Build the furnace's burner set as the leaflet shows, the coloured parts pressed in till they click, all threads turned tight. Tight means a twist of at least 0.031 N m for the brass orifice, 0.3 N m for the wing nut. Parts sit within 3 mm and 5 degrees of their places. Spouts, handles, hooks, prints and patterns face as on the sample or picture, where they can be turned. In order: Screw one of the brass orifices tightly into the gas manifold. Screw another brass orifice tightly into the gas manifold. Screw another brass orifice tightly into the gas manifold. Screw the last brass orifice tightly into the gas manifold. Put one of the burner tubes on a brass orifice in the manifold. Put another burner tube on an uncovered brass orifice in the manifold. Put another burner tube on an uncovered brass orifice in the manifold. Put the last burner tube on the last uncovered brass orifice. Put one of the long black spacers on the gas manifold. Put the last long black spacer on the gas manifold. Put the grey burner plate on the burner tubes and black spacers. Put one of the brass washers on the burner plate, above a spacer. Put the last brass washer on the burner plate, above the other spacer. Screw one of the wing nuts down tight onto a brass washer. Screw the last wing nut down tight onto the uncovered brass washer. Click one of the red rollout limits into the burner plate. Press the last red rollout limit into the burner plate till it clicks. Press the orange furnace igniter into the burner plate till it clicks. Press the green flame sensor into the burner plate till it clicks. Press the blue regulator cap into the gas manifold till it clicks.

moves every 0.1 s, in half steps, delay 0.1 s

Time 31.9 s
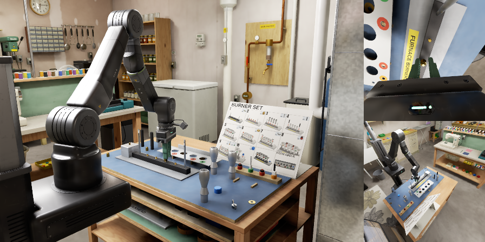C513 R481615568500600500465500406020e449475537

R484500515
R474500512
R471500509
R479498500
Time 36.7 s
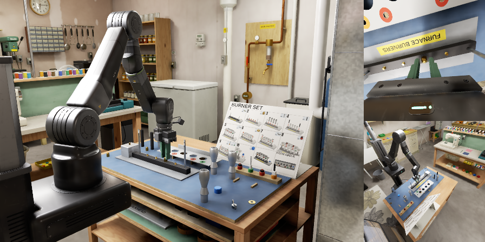C513 R479617570500600500572500431023e448476539

R498498499500392500500
R498500499500390500500
R498500499500390500500
R500498497500390500500
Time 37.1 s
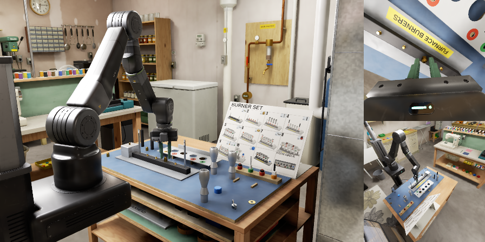C513 R479617570500600500599500516023e448476539

R500498497500390500500
R500500497500392500500
R498510499500392500500
R498516499500398500500
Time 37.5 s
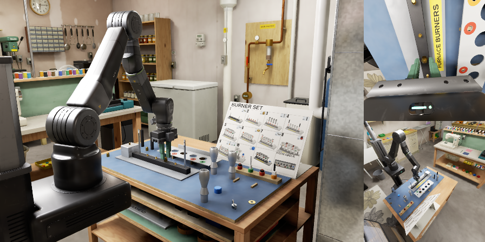C513 R479617570500600500563500577023e448476539

R501512498500436500500
hold
hold
R498498499500500500500
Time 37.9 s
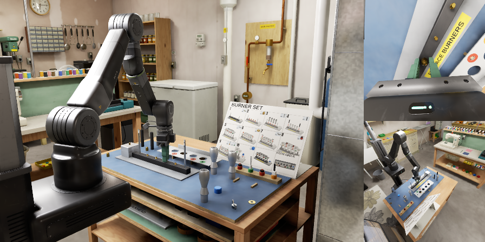C513 R479619570500600500520500598023e448478541

hold
R498498499500500500488
hold
hold
hold
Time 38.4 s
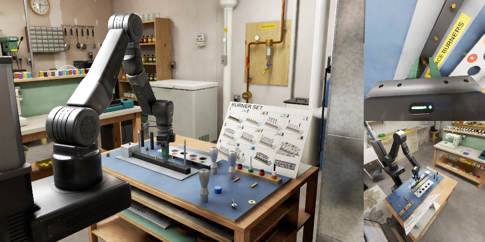C513 R479619570500600499520500598021e448478541

R500500497502506501500
R500500497502540501500
R500500497500578500496
R501500498498594499500
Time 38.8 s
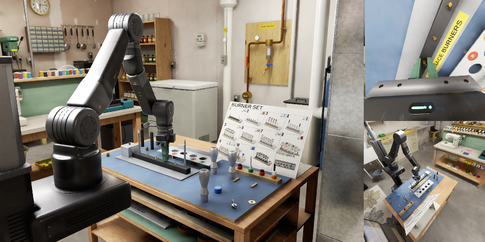C513 R479619570500600500531500595015e448478540

R500500497500598500500
R498500499500598500494
R498500499500592500500
R498498499500558500500
